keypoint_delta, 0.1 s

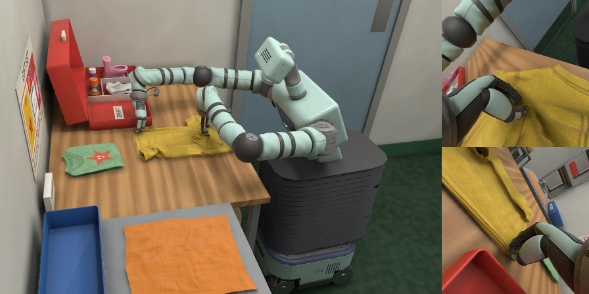R -258 874 1429, -18 98 -5, 27 0 -96, 0, tips 13 36 103, 18 47 105, 3 47 104. L 4 866 1432, 1 99 -14, 14 -14 -98, 15, tips 12 -25 104, 18 -53 105, 3 -53 105. Base. Camera 1671, 4 55 84, 100 -7 0

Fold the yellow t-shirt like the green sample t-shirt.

R500500500t501508497i499492497m500499499 L499493499503501500500501508t500501500i500498500m500498500 B500500500
